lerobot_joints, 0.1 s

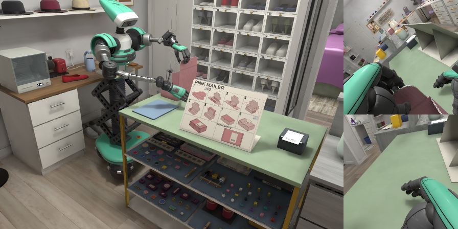R joints 74 44 -80 73 88 -22 50, 685 -139 919, 15 75 -65, 98 -20 -1, 96, tips 15 -12 123, 21 106 124, 4 106 125, -13 107 122, -28 104 102. L joints 96 16 -74 86 44 -74 55, 613 -69 1126, 31 -5 -95, -92 26 -31, 22, tips 15 -28 125, 21 -66 125, 4 -65 125, -12 -66 122, -27 -68 109. Torso joints 262. Base. Camera 1365 -1676 1594, -41 80 -44, 88 47 3
{"right_j1.pos": 73.8, "right_j2.pos": 43.8, "right_j3.pos": -80.1, "right_j4.pos": 72.9, "right_j5.pos": 88.2, "right_j6.pos": -22.1, "right_j7.pos": 49.7, "right_grip.pos": 100, "right_thumb_x.pos": 14.9, "right_thumb_y.pos": -12.2, "right_thumb_z.pos": 122.8, "right_index_x.pos": 21.1, "right_index_y.pos": 105.8, "right_index_z.pos": 124.1, "right_middle_x.pos": 3.9, "right_middle_y.pos": 106.2, "right_middle_z.pos": 125.3, "right_ring_x.pos": -12.7, "right_ring_y.pos": 107.1, "right_ring_z.pos": 121.7, "right_little_x.pos": -28.3, "right_little_y.pos": 104.2, "right_little_z.pos": 102.4, "left_j1.pos": 96.4, "left_j2.pos": 15.5, "left_j3.pos": -74.4, "left_j4.pos": 86.2, "left_j5.pos": 43.8, "left_j6.pos": -73.8, "left_j7.pos": 54.8, "left_grip.pos": 23, "left_thumb_x.pos": 15.3, "left_thumb_y.pos": -28.1, "left_thumb_z.pos": 124.6, "left_index_x.pos": 20.9, "left_index_y.pos": -65.6, "left_index_z.pos": 124.9, "left_middle_x.pos": 4.0, "left_middle_y.pos": -65.2, "left_middle_z.pos": 125.0, "left_ring_x.pos": -12.3, "left_ring_y.pos": -65.7, "left_ring_z.pos": 122.0, "left_little_x.pos": -27.2, "left_little_y.pos": -68.0, "left_little_z.pos": 108.7, "t1.pos": 262.4, "forward.pos": 0.0, "left.pos": 0.0, "turn_left.pos": 0.0}

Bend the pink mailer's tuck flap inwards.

{"right_j1.pos": 73.8, "right_j2.pos": 43.9, "right_j3.pos": -80.1, "right_j4.pos": 72.9, "right_j5.pos": 88.2, "right_j6.pos": -22.1, "right_j7.pos": 49.7, "right_grip.pos": 100, "right_thumb_x.pos": 14.9, "right_thumb_y.pos": -12.5, "right_thumb_z.pos": 123.5, "right_index_x.pos": 21.1, "right_index_y.pos": 105.9, "right_index_z.pos": 124.4, "right_middle_x.pos": 4.0, "right_middle_y.pos": 105.8, "right_middle_z.pos": 125.2, "right_ring_x.pos": -12.6, "right_ring_y.pos": 107.1, "right_ring_z.pos": 121.7, "right_little_x.pos": -28.1, "right_little_y.pos": 103.8, "right_little_z.pos": 102.7, "left_j1.pos": 96.3, "left_j2.pos": 15.7, "left_j3.pos": -74.4, "left_j4.pos": 86.3, "left_j5.pos": 43.8, "left_j6.pos": -73.8, "left_j7.pos": 54.8, "left_grip.pos": 23, "left_thumb_x.pos": 15.4, "left_thumb_y.pos": -28.3, "left_thumb_z.pos": 124.8, "left_index_x.pos": 20.5, "left_index_y.pos": -65.8, "left_index_z.pos": 124.9, "left_middle_x.pos": 3.7, "left_middle_y.pos": -64.6, "left_middle_z.pos": 125.2, "left_ring_x.pos": -12.2, "left_ring_y.pos": -65.2, "left_ring_z.pos": 122.0, "left_little_x.pos": -27.2, "left_little_y.pos": -68.2, "left_little_z.pos": 108.7, "t1.pos": 262.3, "forward.pos": 0.0, "left.pos": 0.1, "turn_left.pos": 0.0}
